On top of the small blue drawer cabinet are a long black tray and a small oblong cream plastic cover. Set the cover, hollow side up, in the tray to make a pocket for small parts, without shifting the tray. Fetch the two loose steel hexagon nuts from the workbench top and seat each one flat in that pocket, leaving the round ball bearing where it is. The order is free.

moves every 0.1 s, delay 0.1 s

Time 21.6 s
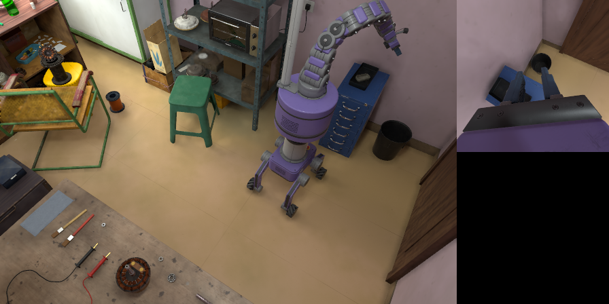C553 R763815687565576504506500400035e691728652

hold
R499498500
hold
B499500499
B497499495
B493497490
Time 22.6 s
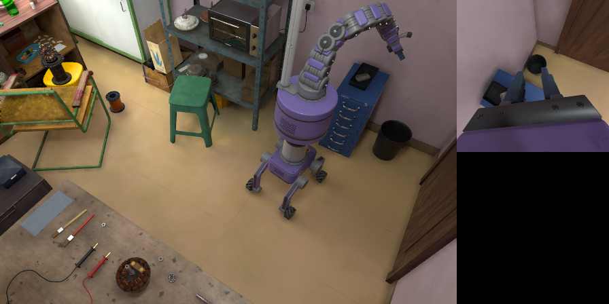C553 R765815674565576500500500400035e692728644

B476489464
B472488459
B469487454
B466486450
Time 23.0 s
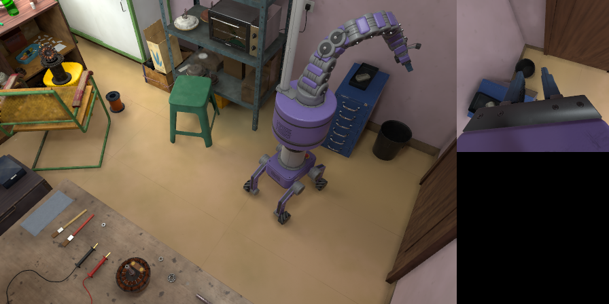C553 R768815648565576494490500400035e693728624

B463485446
B460483441
B458482437
B455482434
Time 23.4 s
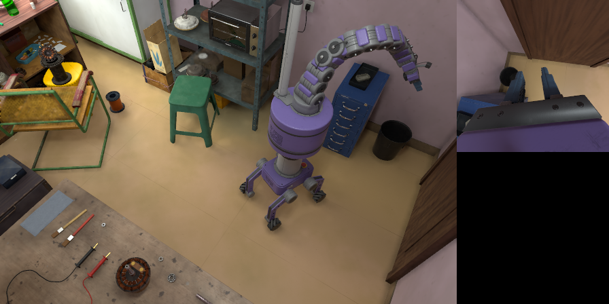C553 R767815599563576482472500404035e689728594

B453481431
B451480428
B449480425
B447480422
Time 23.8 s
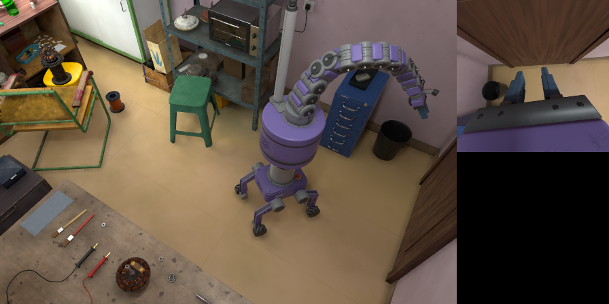C553 R755815544557576469452500412035e678728557

B445479420
R498498501499500500500 B444478419
R498498501 B443478417
B442478415
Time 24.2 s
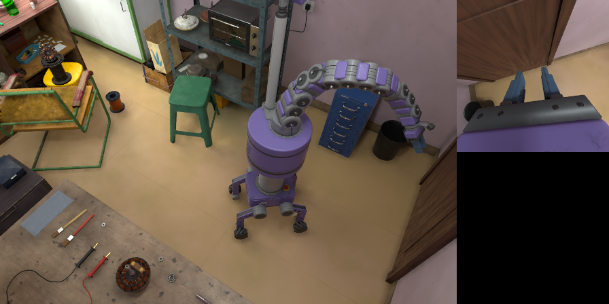C553 R731815493550576457435500424035e656728518

B441477415
B441477415
B441478414
B442478414
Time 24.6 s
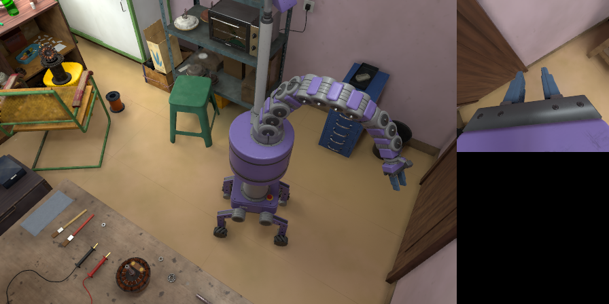C553 R683815434535576445416500446035e622728484

B442478414
B442478415
B443478417
B444478418
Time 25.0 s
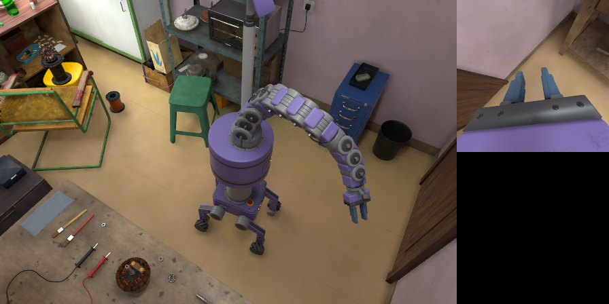C553 R634815400522576438406500467035e581728459

B445478420
B446479422
B448480424
B450481427
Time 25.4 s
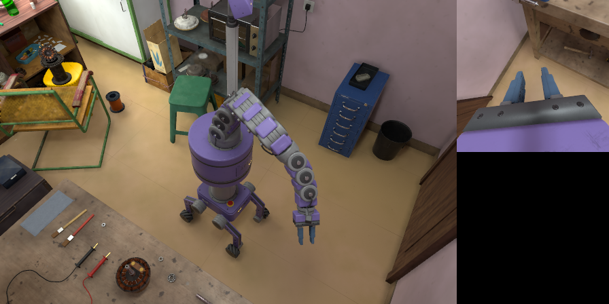C553 R567815374504576435400500494035e537728446

B453481431
B455481434
B457482437
B460484440
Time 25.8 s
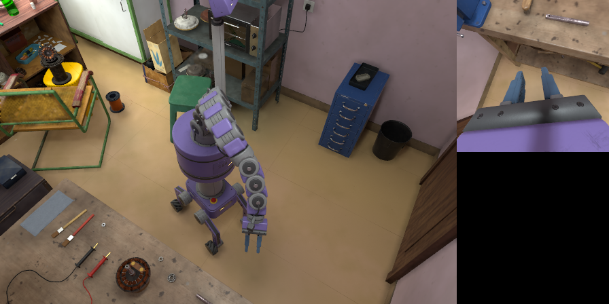C553 R513815367490576435401500514035e498728444

B463485444
B465486449
B468487454
B472488458
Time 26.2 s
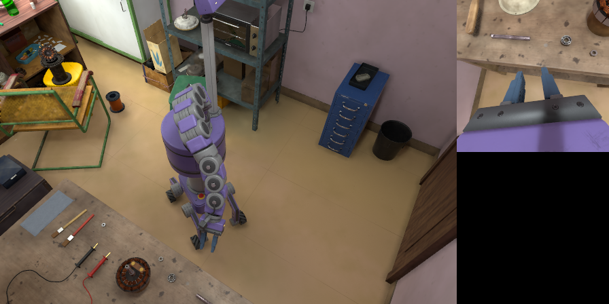C553 R470815370480576438405500531035e466728448

B475489463
B478490468
B482492473
B486493478
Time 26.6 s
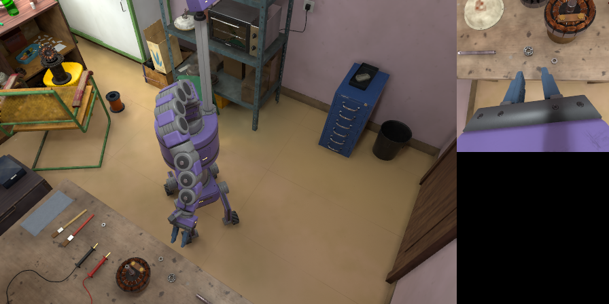C553 R442815376473576440409500541035e446728454

B489495483
B492497489
B496498494
hold
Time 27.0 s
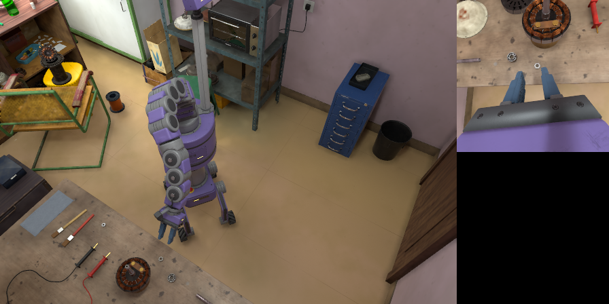C553 R430815379470576441411500545035e436728458

hold
hold
hold
hold
